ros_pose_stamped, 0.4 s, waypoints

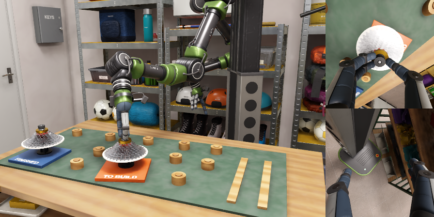R 92 -143 909, -4 56 -82, 63 65 42, 126, tips 0 -75 146, 12 74 147, -12 74 147. L 498 611 1033, 1 -1 -100, -17 98 -1, 21, tips 0 21 145, 12 -17 146, -12 -17 147. Base. Camera 427 1541 1352, -6 -97 -24, -100 7 -2
right_pose: {position: {x: 0.0919, y: -0.1426, z: 0.9090}, orientation: {x: -0.314, y: -0.902, z: -0.272, w: 0.118}}
right_gripper: {position: 0.1261}
right_thumb: {thumb_x: 0.0000, thumb_y: -0.0749, thumb_z: 0.1456}
right_index: {index_x: 0.0115, index_y: 0.0737, index_z: 0.1467}
right_middle: {middle_x: -0.0115, middle_y: 0.0737, middle_z: 0.1467}
left_pose: {position: {x: 0.4978, y: 0.6110, z: 1.0325}, orientation: {x: -0.087, y: 0.996, z: -0.006, w: 0.004}}
left_gripper: {position: 0.0210}
left_thumb: {thumb_x: 0.0000, thumb_y: 0.0212, thumb_z: 0.1448}
left_index: {index_x: 0.0115, index_y: -0.0166, index_z: 0.1462}
left_middle: {middle_x: -0.0115, middle_y: -0.0172, middle_z: 0.1467}
base: {forward: 0.0000, left: 0.0000, turn_left: 0.000}

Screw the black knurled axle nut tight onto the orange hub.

right_pose: {position: {x: 0.0915, y: -0.1427, z: 0.9091}, orientation: {x: -0.309, y: -0.904, z: -0.273, w: 0.113}}
right_index: {index_x: 0.0115, index_y: 0.0736, index_z: 0.1468}
right_middle: {middle_x: -0.0115, middle_y: 0.0736, middle_z: 0.1468}
left_pose: {position: {x: 0.4971, y: 0.6112, z: 1.0341}, orientation: {x: -0.495, y: 0.869, z: 0.002, w: -0.001}}
left_gripper: {position: 0.0176}
left_thumb: {thumb_x: 0.0000, thumb_y: 0.0180, thumb_z: 0.1457}
left_index: {index_x: 0.0115, index_y: -0.0178, index_z: 0.1472}
left_middle: {middle_x: -0.0115, middle_y: -0.0154, middle_z: 0.1468}
base: {forward: 0.0002, left: -0.0002, turn_left: 0.000}
